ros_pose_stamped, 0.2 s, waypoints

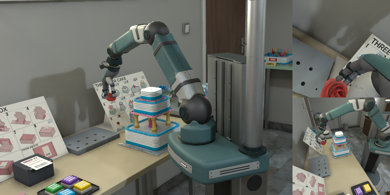R 241 -592 994, -7 26 -96, 26 -93 -27, 44, tips 15 17 124, 24 76 125, 6 76 125. Base. Camera 574 1073 1413, -29 -92 -25, -95 31 -5
pose: {position: {x: 0.2414, y: -0.5919, z: 0.9936}, orientation: {x: -0.981, y: -0.134, z: 0.018, w: 0.136}}
gripper: {position: 0.0442}
thumb: {thumb_x: 0.0153, thumb_y: 0.0167, thumb_z: 0.1241}
index: {index_x: 0.0239, index_y: 0.0763, index_z: 0.1255}
middle: {middle_x: 0.0063, middle_y: 0.0757, middle_z: 0.1254}
base: {forward: 0.0000, left: 0.0000, turn_left: 0.000}

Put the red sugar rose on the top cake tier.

pose: {position: {x: 0.2339, y: -0.5782, z: 1.0448}, orientation: {x: -0.981, y: -0.132, z: 0.018, w: 0.139}}
gripper: {position: 0.0292}
thumb: {thumb_x: 0.0159, thumb_y: 0.0226, thumb_z: 0.1235}
index: {index_x: 0.0231, index_y: 0.0726, index_z: 0.1246}
middle: {middle_x: 0.0063, middle_y: 0.0723, middle_z: 0.1243}
